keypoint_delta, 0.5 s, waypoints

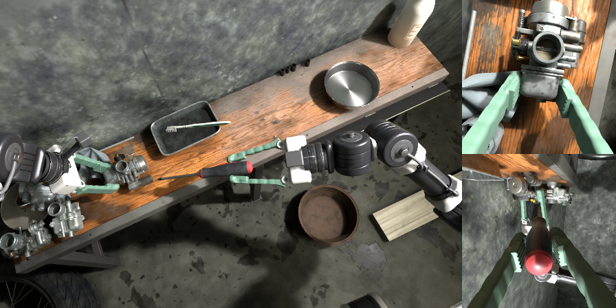R -26 675 229, -98 21 -5, 10 22 -97, 27. L -353 755 237, 31 94 15, 45 -1 -89, 43. Camera 805, -5 93 37, 100 5 0

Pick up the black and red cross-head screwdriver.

R480443509515547477505518528 L526500496489500486518500478
